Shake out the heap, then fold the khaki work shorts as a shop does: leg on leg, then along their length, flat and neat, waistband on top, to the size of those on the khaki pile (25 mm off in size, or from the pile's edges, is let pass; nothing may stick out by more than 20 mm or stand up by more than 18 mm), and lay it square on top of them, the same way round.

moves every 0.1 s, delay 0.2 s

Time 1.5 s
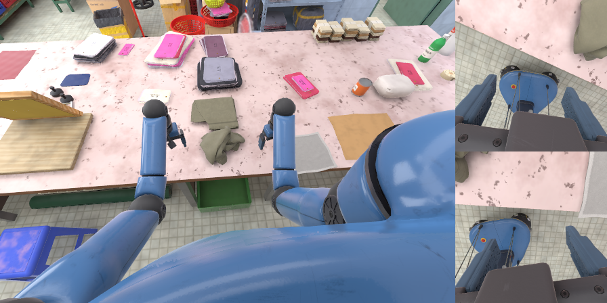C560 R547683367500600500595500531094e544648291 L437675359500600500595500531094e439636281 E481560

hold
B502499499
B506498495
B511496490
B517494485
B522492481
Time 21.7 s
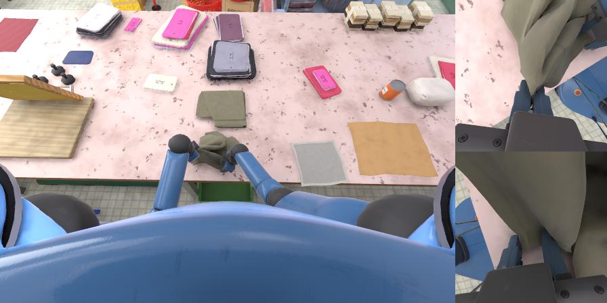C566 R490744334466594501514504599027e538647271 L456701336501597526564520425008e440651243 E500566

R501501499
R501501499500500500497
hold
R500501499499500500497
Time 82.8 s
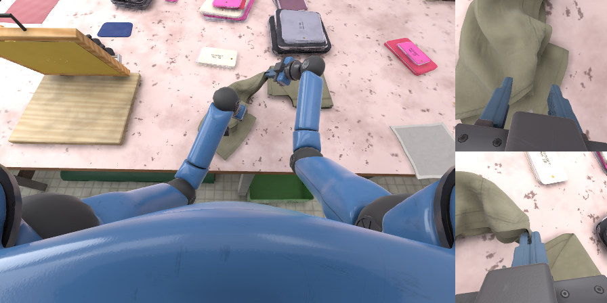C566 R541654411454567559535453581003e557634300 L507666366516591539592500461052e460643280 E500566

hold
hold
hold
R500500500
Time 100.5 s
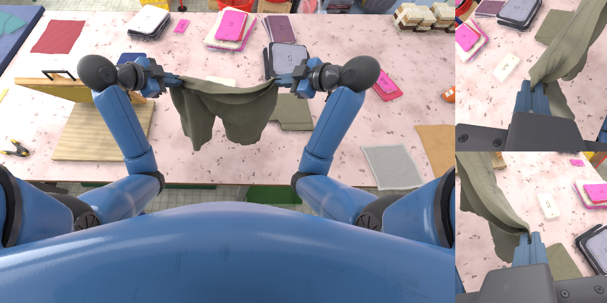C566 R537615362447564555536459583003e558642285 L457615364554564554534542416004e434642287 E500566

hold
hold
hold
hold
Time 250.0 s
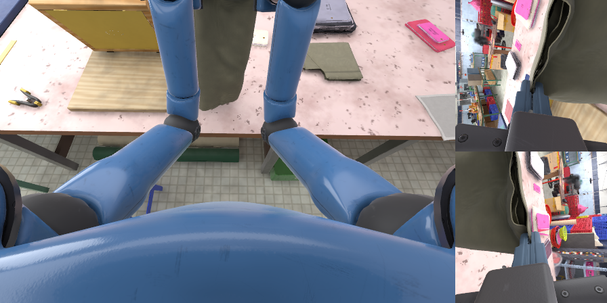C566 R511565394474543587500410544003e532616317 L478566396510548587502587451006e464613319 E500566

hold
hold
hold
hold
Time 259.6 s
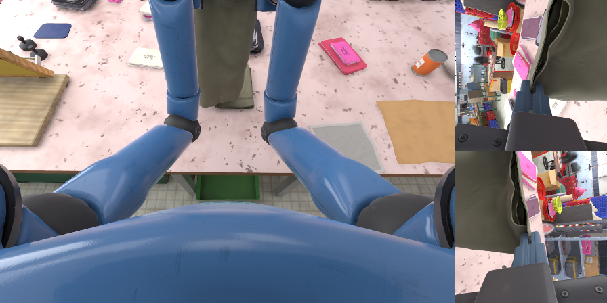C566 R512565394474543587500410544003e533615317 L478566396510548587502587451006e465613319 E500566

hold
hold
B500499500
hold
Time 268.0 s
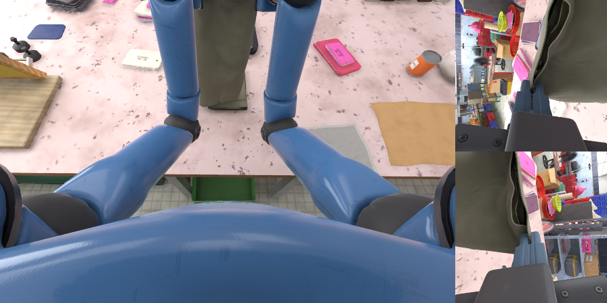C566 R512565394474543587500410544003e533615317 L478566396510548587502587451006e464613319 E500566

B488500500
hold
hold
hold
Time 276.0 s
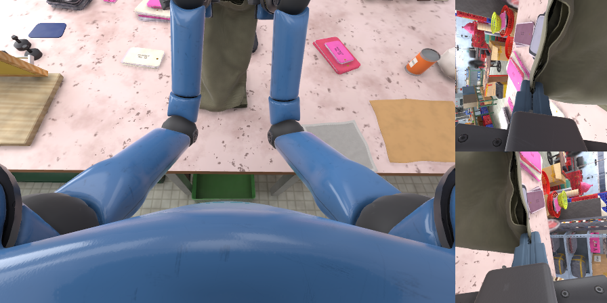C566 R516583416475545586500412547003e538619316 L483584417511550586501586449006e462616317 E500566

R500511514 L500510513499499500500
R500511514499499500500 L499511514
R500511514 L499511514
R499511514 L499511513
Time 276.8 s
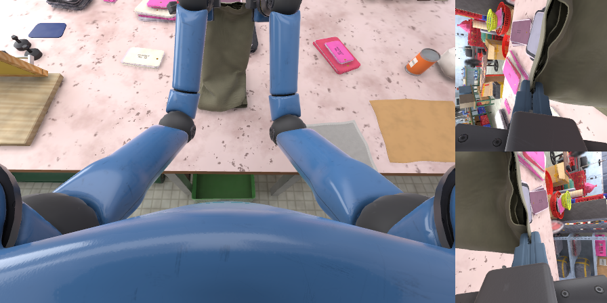C566 R516593428474547585500412548003e539617318 L482595429510553584501585447006e460613320 E500566

R500501502 L500502502
hold
hold
hold
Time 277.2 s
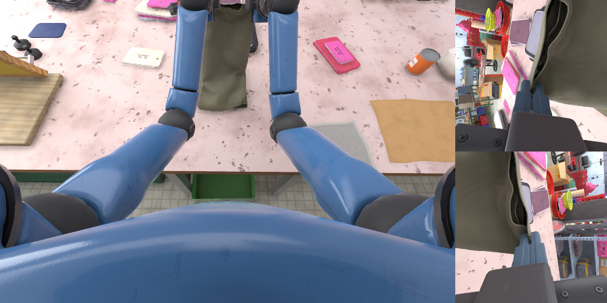C566 R515595431474547584500413549003e539616318 L482596432510553585501585447006e460613320 E500566

hold
hold
L500498499
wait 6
E499500
E489500
E466500
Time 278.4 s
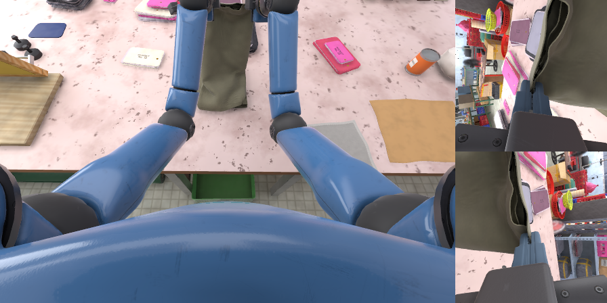C566 R515595431474547584500413549003e539616318 L482596431510553585501585447006e460613320 E500566

E436500
E404500
E378500
E358500
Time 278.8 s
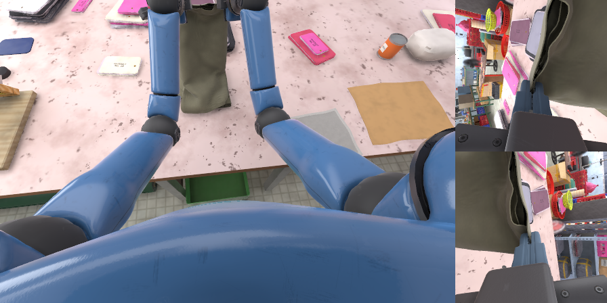C566 R470595430456547576489413548003e519616326 L437596423490553584513585449006e442613310 E487566

L501499499 E348500
E347500
E356500
E375500
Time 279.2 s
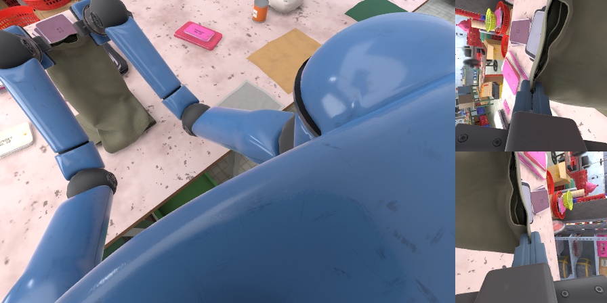C566 R358595376419547534462413531003e460616322 L337596351441553562541585467006e408613263 E450566

E402500
E435500
hold
hold
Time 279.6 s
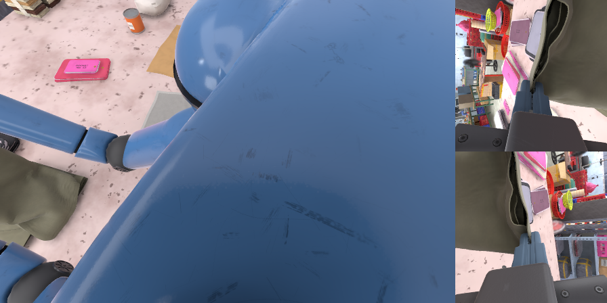C566 R309595297412547493452413511003e424616296 L301596266420553528552585490006e405613220 E423566

hold
hold
hold
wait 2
R501498500 L501498500
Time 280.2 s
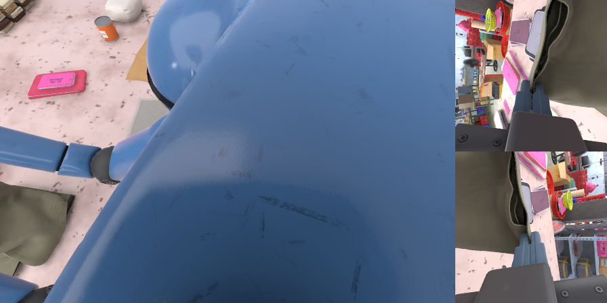C566 R306595288413547489452413508003e421616293 L300596256418553524552585492006e406613215 E420566

R501495500e500495500 L501495500e500495500
R501489500e500490500 L500489500e500489500
R501484500e500485500 L501484500e500484500
R501480500e500481500 L501480499e500481500
R501476500e499478500 L501476499e499478500
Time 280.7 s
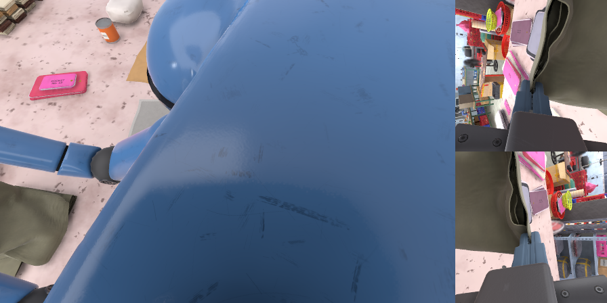C566 R306595288413547489452413508003e421616293 L300596256418553524552585492006e406613215 E420566

R501474500e498477500 L501474500e498477501
R500476500e498478500 L501475500e499478501
R500479500e500480500 L501478500e499479501
R501481500e501481500 L500481500e500480500
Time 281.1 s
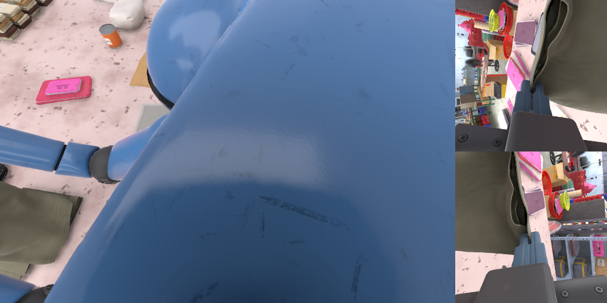C566 R306593288413547489452413508003e420615293 L300594256418553524552585492006e405612216 E420566

R501480499e501481500 L500481500e500480500
R501479499e500480500 L501479500e500480500
R501480500e500480500 L501479500e500480500
R500479500e500480500 L501479500e500480500
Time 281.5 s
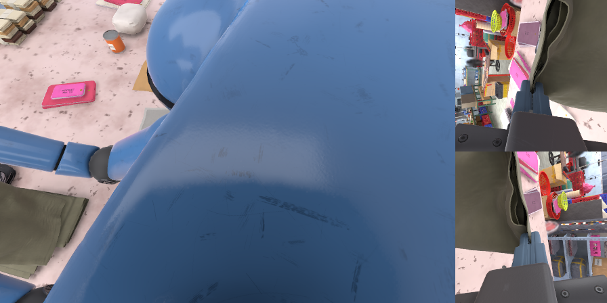C566 R306593288413547489452413508003e420615293 L300595256418553524552585492006e406612215 E420566

R500480500e500480500 L501480500e500480500
R501479500e500480500 L501479500e500480500
R501479500e500480500 L501478500e500479500
R501479500e500480500 L501478499e500479500
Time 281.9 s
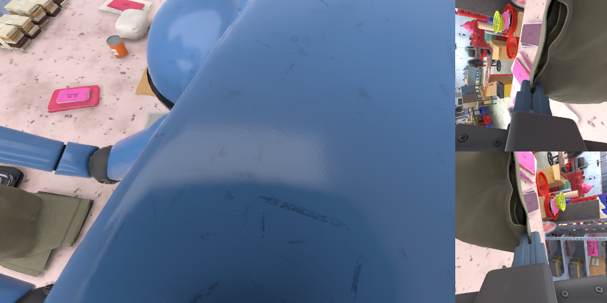C566 R306593288413547489452413508003e420615293 L300595256418553524552585492006e406612215 E420566

R501479500e500480500 L501478499e500479500
R501480500e500480500 L501480500e500480500
R501479500e500480500 L501479500e500480500
R501479500e500480500 L501479500e500480500
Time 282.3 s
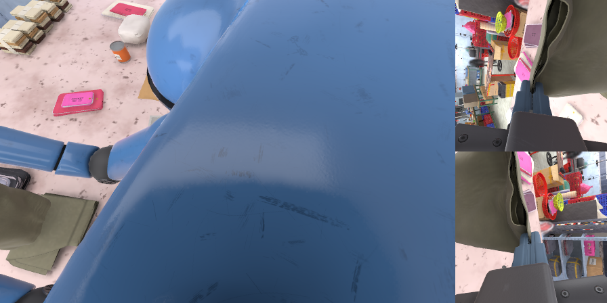C566 R306593288413547489452413508003e420615293 L300594256418553524552585492006e406612215 E420566

R501479500e500480500 L501479500e500480500
R501480500e500480500 L501480500e500480500
R501481500e501481500 L501481500e501481500
R501484499e502483500 L501484500e502482500
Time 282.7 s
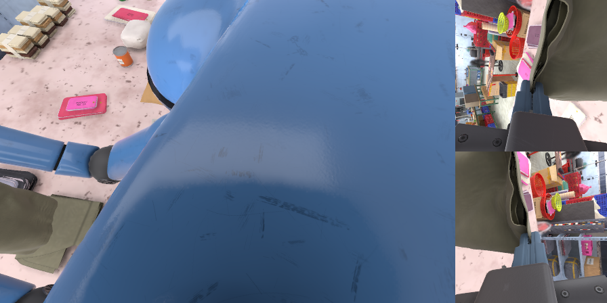C566 R306593288413547489452413508003e420615293 L300595256418553524552585492006e406612215 E420566

R501489499e502487500 L501488500e502487499
R501494500
R500498500
hold
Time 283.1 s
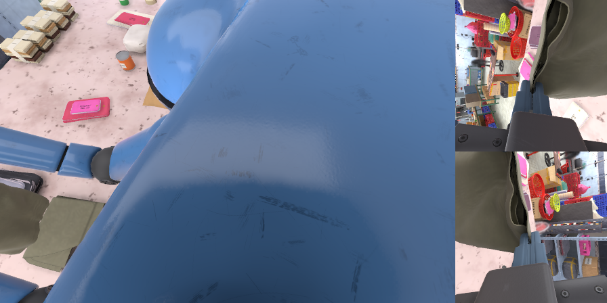C566 R306595288413547489452413508003e421616293 L300596256418553524552585492006e406613215 E420566

hold
hold
hold
hold
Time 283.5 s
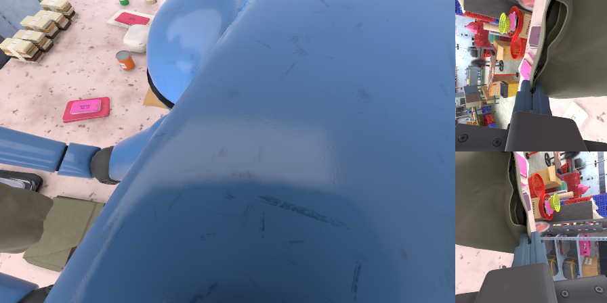C566 R306595288413547489452413508003e421616293 L300596256418553524552585492006e406613215 E420566

hold
hold
R502500499500500499500 L502500498500500498500
R504501498501500497500 L503501497501500496500
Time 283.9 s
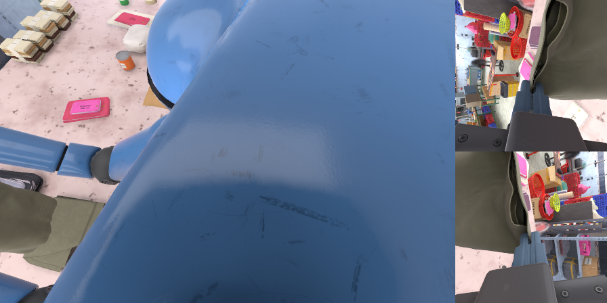C566 R306595288413547489452413508003e421616293 L300596256418553524552585492006e406613215 E420566

R506502496501501494500 L504503496501501495500
R507502494500502493500 L506505494500502493500
R509504492500502492500 L507506492500502491500
R510505492501503490500 L508506492501502490500
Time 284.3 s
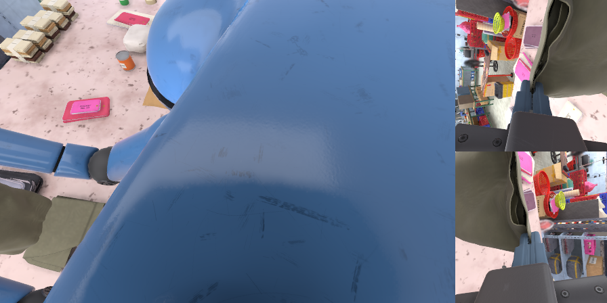C566 R308596286416554490446417509003e420615291 L302598254423559525559580492006e405612214 E420566

R510504491501503490500 L508507492501503490500
R510505491501502490500 L508508492501503490500
R510506491501502490500 L508509491500502490500
R510506491500502489500 L508509492500502490500
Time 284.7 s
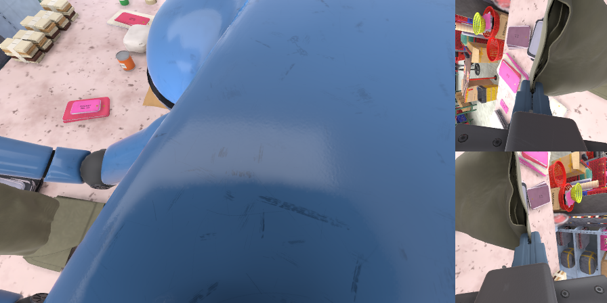C566 R312599283425565494434425510003e418612288 L305602251434569529570571490006e402610211 E420566

R510506491500503489500 L508509492500503490500
R510506491500503490500 L509508491500503490500
R510506490500503490500 L509509491500503490500
R510507490500503490500 L508509490500503490500
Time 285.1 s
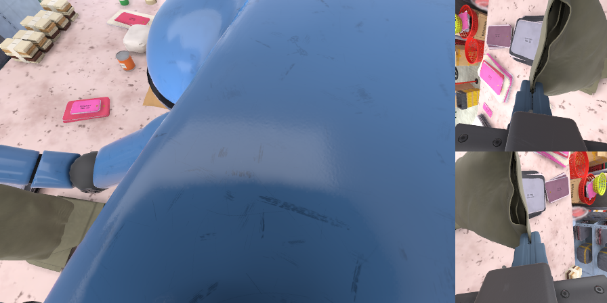C566 R316601279434575497425435512003e416609286 L307606247444577531578561488006e401609209 E420566

R510507490500503490500 L508509490500503490500
R510507489500503490500 L509510491500503489500
R510507489500503490500 L509510491500503490500
R510507490500503490500 L509510490500503490500
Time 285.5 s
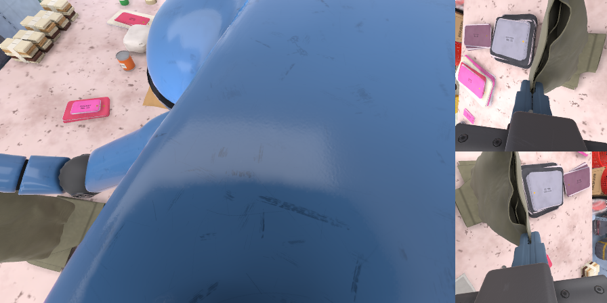C566 R321605274448585500416449517003e414604281 L311611243460586533587547483006e398606206 E420566

R510508489500503490500 L509511490500503490500
R510508489500503491500 L509510490500503490500
R509507491500503491500 L508509491500503491500
R508506492500502492500 L507508492500503492500
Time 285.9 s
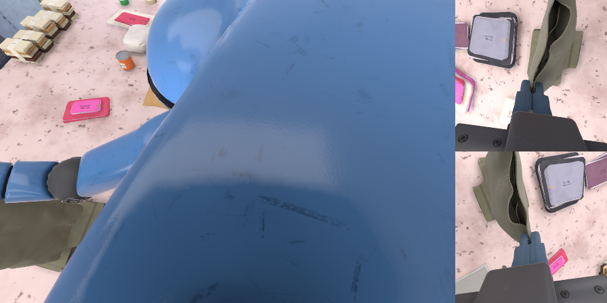C566 R325609269461592502410462521003e412601278 L315616238475591534592533479006e396604203 E420566

R506504493500501494500 L506506494500502494500
R504503495500501496500 L505503496500501496500
R503501498 L503501498
hold
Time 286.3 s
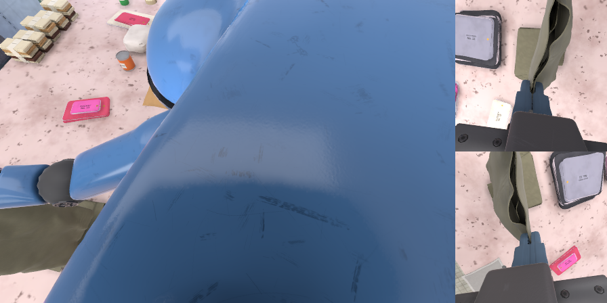C566 R327612266470595502407471523003e411598276 L317619236485592535594525476006e395603201 E420566

hold
hold
hold
hold
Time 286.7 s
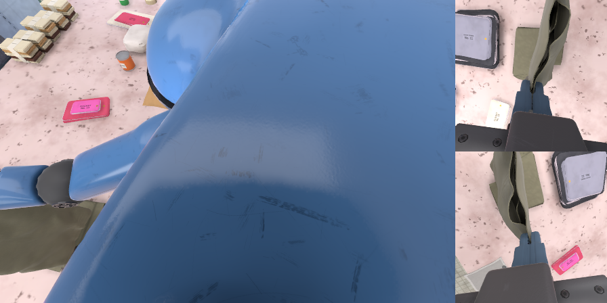C566 R327612266471596502407471523003e411598276 L317619235485592535594524476006e395603201 E420566

hold
E504500
L501499500 E524500
E555500
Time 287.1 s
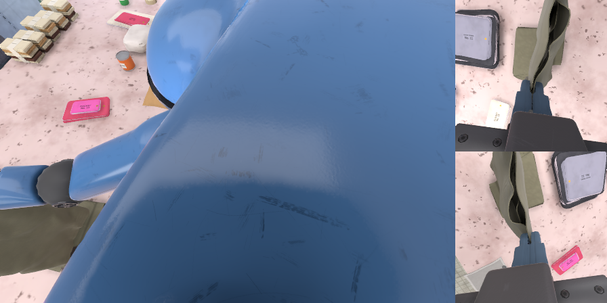C566 R327612267471596502407471524003e412598277 L317619236485592535594524476006e395603201 E420566

E587500
E608500
E610500
E592500
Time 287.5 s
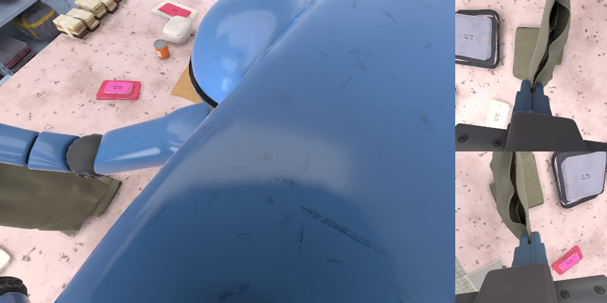C566 R345612317473596511419471551003e428598300 L326619291496592538582524448006e389603234 E438566

E559500
hold
hold
hold
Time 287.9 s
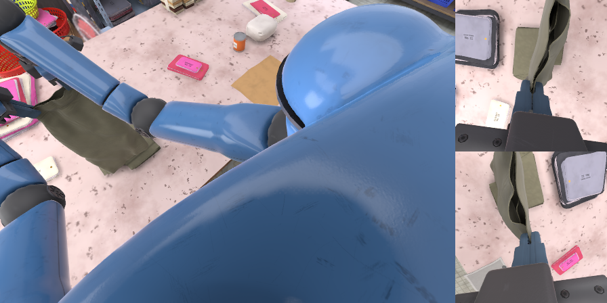C566 R378612360478596519439471574003e452598318 L352619341508592537562524425006e394603267 E456566

hold
hold
hold
hold
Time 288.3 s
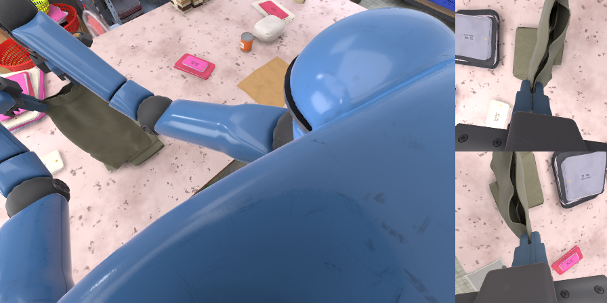C566 R380612361478596520440471575003e453598319 L353619343509592537561524424006e394603268 E457566

hold
hold
hold
hold
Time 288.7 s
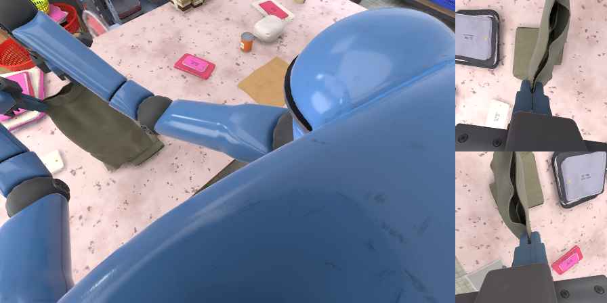C566 R380612361478596520440471575003e453598319 L353619343509592537561524424006e394603268 E457566

hold
R499501498 L499501497
R497504495 L498504495
R496507493 L496507493
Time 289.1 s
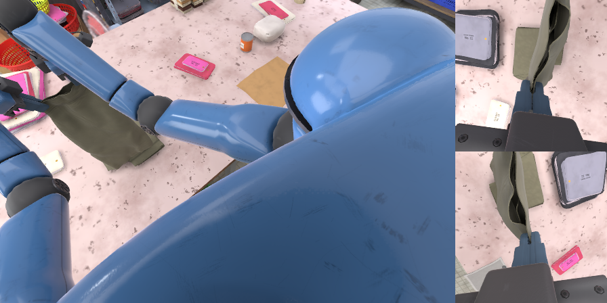C566 R379612361478596520440471575003e453598318 L353620343509593537561524424006e394603268 E457566

R495509492 L494509492
R494510493 L493510494
R494511496 L494512496
R494512501501500501500 L495512501
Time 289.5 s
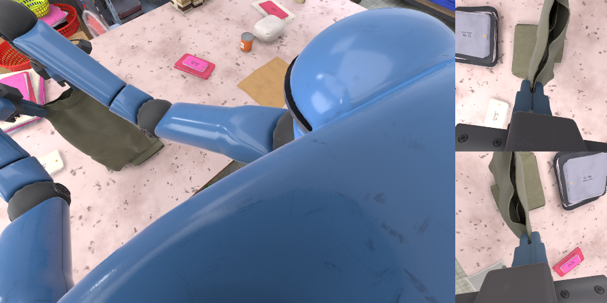C566 R377616359478596520440471575003e453599317 L351624340509592537561524424006e394606266 E457566

R494512505502500502500 L495512505501500501500
R494511509502499502500 L493511509503499502500
R493511512502499502500 L492510511503499502500
R492509513503500503500 L492508513503499503500
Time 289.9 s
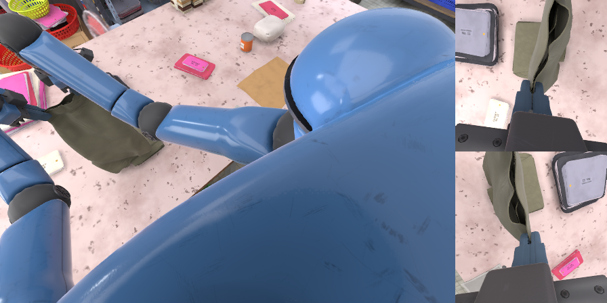C566 R374622360476595522440468574003e453601316 L348630342508592539561527425006e394607265 E457566

R492507512504499503500 L492507514504499504500
R494507513505499503500 L493507514505499503500
R495506515505499504500 L494506514505499503500
R495506515505499504500 L494505515505499504500
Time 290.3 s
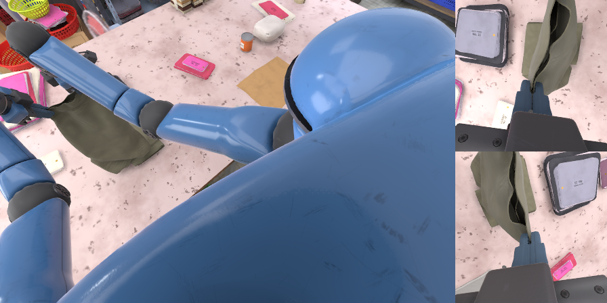C566 R371626366472592527441461571003e454601317 L344634348503590544560534428006e394605266 E457566

R494505515505499504500 L494505516505499504500
R494506515506499504500 L494505515505499504500
R494507515506499504500 L493506514506499504500
R493507514506499505500 L493507514507498505500
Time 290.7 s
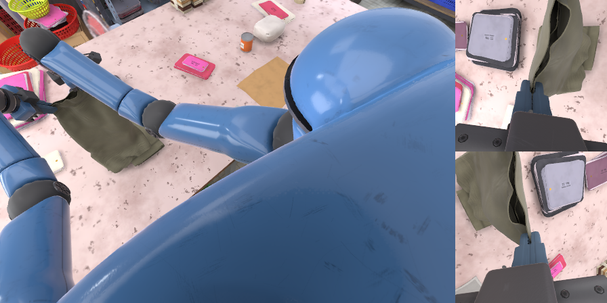C566 R368629373466588533442453567003e455602318 L341637355498586550559542431006e394604267 E457566

R493507512506498505500 L493507513507498505500
R494507511506498504500 L494506512506499504500
R496505510505499504500 L495505510505499504500
R497504507504500503500 L496504508504499503500
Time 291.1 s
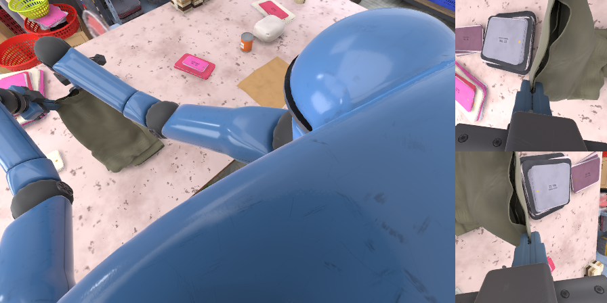C566 R365633379460583540444444561003e456604319 L338640361491581558558552437006e395605268 E457566

R498503505503500502500 L498503505503499502500
L499500502
R500499500501500501500 L500499500501500501500
hold
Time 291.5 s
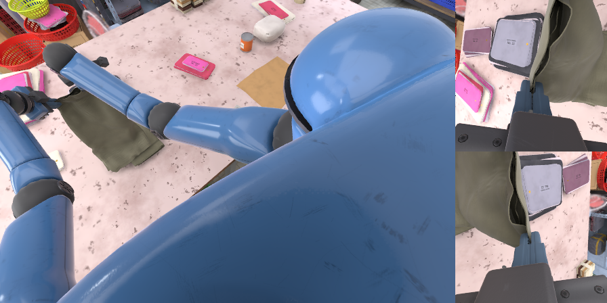C566 R364635382457580543446440558003e457605319 L337642364488578561557556440006e396605268 E457566

hold
hold
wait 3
R502499501 L501499501
R503499503501499501500 L502499503501500501500
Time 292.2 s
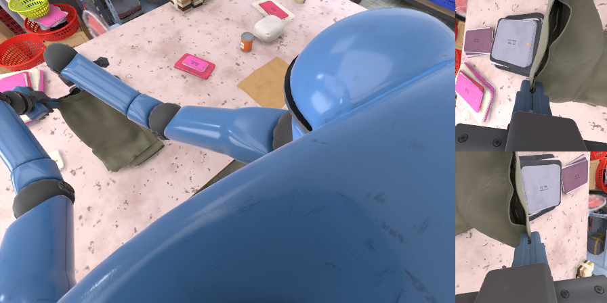C566 R363635382457579543446439558003e457605319 L337642364488578561556556440006e396606268 E457566

R504499506502499501500 L504498506502500501500
R504499508502500501500 L505498508502499502500
R504499509502500502500 L504499509503499502500
R504499510503499502500 L503499510503499502500
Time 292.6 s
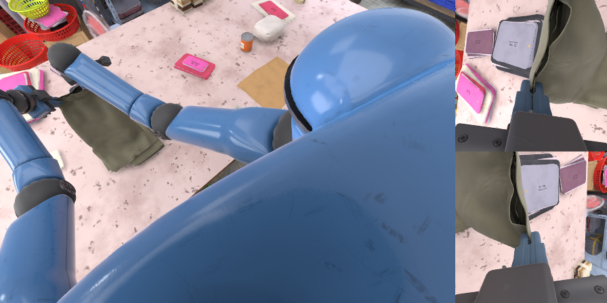C566 R365634384456578544446438557003e458606320 L338642367486577563556558441006e397606269 E457566

R502498509503499502500 L502498510503500502500
R500498509503500502500 L501498509503500502500
R498499509503500502500 L498499509504499502500
R496498510504499503500 L495498510504499503500
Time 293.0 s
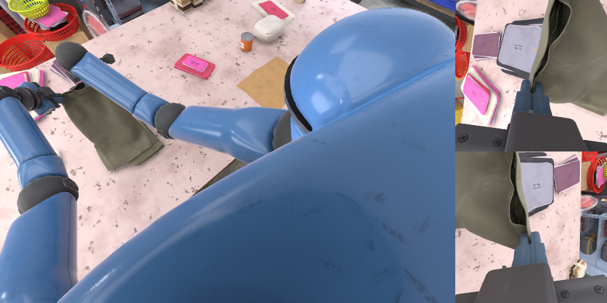C566 R365634388454575546447434554003e460607321 L339642370484574565555561443006e398605270 E457566

R495498509504499503500 L494498509503499503500
R495499508503499502500 L495498508503499502500
R496499506 L496498506
R497499503501500501500 L496498504502500501500
